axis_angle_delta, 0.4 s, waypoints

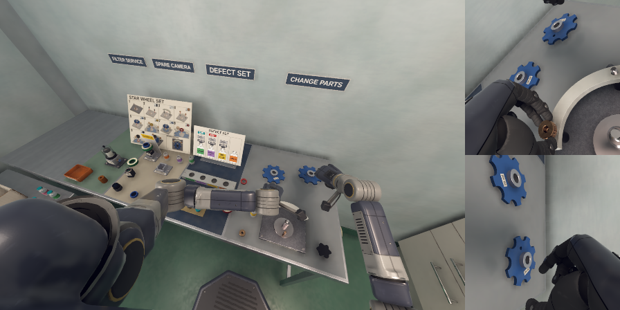R 602 -244 992, 42 -38 -83, 67 74 0, 24, tips 15 20 124, 16 73 126, 6 44 74, -10 40 66, -21 39 59. L 447 -44 955, 1 -1 -100, -98 20 -2, 21, tips 15 -28 124, 24 -64 125, 6 -65 125, -10 -40 66, -22 -39 60. Base. Camera 110 25 1574, 65 21 -73, 31 -95 0

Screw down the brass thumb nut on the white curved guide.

right position: 0.1 0.0 -0.1; gripper: 2.4; thumb: 0.0 0.0 0.0; index: 0.0 0.0 0.0; middle: 0.0 0.0 0.0; ring: 0.0 0.0 0.0; little: 0.0 0.0 -0.1
left position: -0.1 -0.1 -0.1; rotation: 0.02 -0.01 -1.00 23.4; gripper: 0.2; thumb: 0.2 -1.7 -0.6; index: -0.2 0.9 -0.3; middle: 0.0 0.8 -0.3; ring: 0.0 0.0 -0.3; little: 0.1 0.0 -0.3
base: 0.0 0.0 0.0
